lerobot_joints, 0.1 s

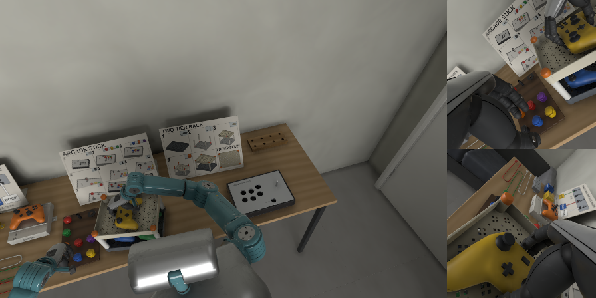R joints 81 10 -56 79 60 -79 2, 586 21 174, 0 -3 -100, 58 81 -2, 66, tips 15 5 124, 21 86 125, 4 86 126. L joints 88 67 -58 124 74 -79 38, 491 260 241, 0 -1 -100, -96 29 -1, 34, tips 15 -22 124, 21 -71 125, 4 -71 125. Torso joints 240. Base. Camera -130 20 1207, 52 -41 -75, -65 -76 -3
{"right_j1.pos": 80.7, "right_j2.pos": 10.3, "right_j3.pos": -55.7, "right_j4.pos": 79.3, "right_j5.pos": 60.3, "right_j6.pos": -78.5, "right_j7.pos": 2.1, "right_grip.pos": 69, "right_thumb_x.pos": 15.0, "right_thumb_y.pos": 4.7, "right_thumb_z.pos": 124.4, "right_index_x.pos": 21.5, "right_index_y.pos": 86.0, "right_index_z.pos": 125.4, "right_middle_x.pos": 4.2, "right_middle_y.pos": 86.2, "right_middle_z.pos": 125.8, "left_j1.pos": 87.6, "left_j2.pos": 67.2, "left_j3.pos": -58.2, "left_j4.pos": 123.8, "left_j5.pos": 74.2, "left_j6.pos": -79.3, "left_j7.pos": 37.6, "left_grip.pos": 35, "left_thumb_x.pos": 15.2, "left_thumb_y.pos": -22.3, "left_thumb_z.pos": 124.2, "left_index_x.pos": 21.5, "left_index_y.pos": -71.4, "left_index_z.pos": 125.0, "left_middle_x.pos": 4.4, "left_middle_y.pos": -71.0, "left_middle_z.pos": 125.0, "t1.pos": 239.8, "forward.pos": 0.0, "left.pos": 0.0, "turn_left.pos": 0.0}

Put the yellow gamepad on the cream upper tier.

{"right_j1.pos": 81.3, "right_j2.pos": 10.1, "right_j3.pos": -55.4, "right_j4.pos": 79.2, "right_j5.pos": 60.7, "right_j6.pos": -79.2, "right_j7.pos": 2.2, "right_grip.pos": 78, "right_thumb_x.pos": 15.0, "right_thumb_y.pos": 0.7, "right_thumb_z.pos": 124.4, "right_index_x.pos": 21.5, "right_index_y.pos": 91.5, "right_index_z.pos": 125.4, "right_middle_x.pos": 4.2, "right_middle_y.pos": 91.8, "right_middle_z.pos": 125.7, "left_j1.pos": 87.6, "left_j2.pos": 67.2, "left_j3.pos": -58.2, "left_j4.pos": 123.8, "left_j5.pos": 74.2, "left_j6.pos": -79.3, "left_j7.pos": 37.5, "left_grip.pos": 35, "left_thumb_x.pos": 15.2, "left_thumb_y.pos": -22.4, "left_thumb_z.pos": 124.2, "left_index_x.pos": 21.5, "left_index_y.pos": -71.2, "left_index_z.pos": 125.0, "left_middle_x.pos": 4.4, "left_middle_y.pos": -71.1, "left_middle_z.pos": 124.9, "t1.pos": 239.8, "forward.pos": -0.1, "left.pos": -0.2, "turn_left.pos": 0.0}
